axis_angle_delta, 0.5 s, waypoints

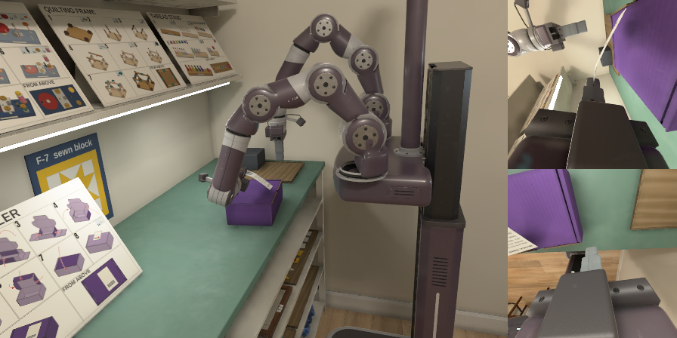R 385 -142 155, 0 -2 -100, 15 -99 2, 0. L 455 64 160, 13 -99 -8, 38 12 -92, 0. Base. Camera -26 1172 561, 35 -88 -31, -94 -34 -8

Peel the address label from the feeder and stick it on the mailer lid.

right position: 0.5 11.2 -2.9; rotation: 0.67 -0.12 -0.74 0.7; gripper: 0.0
left position: 2.1 0.2 -5.7; rotation: 0.24 -0.20 0.95 0.4
